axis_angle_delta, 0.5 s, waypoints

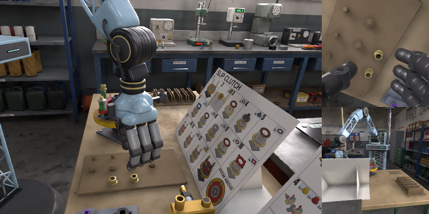R 789 -99 944, -1 1 -100, 78 -63 -1, 59, tips 0 -42 176, 30 40 178, 0 40 178, -30 40 178. Base. Camera 990 -570 1308, -24 88 -41, 96 28 4

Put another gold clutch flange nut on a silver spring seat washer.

position: 0.3 -0.8 -2.8; rotation: -0.01 -0.09 1.00 4.8; gripper: 6.0; thumb: 0.0 0.0 0.0; index: 0.0 0.0 0.0; middle: 0.0 0.0 0.0; ring: 0.0 -0.1 0.0
base: 0.0 0.0 0.0
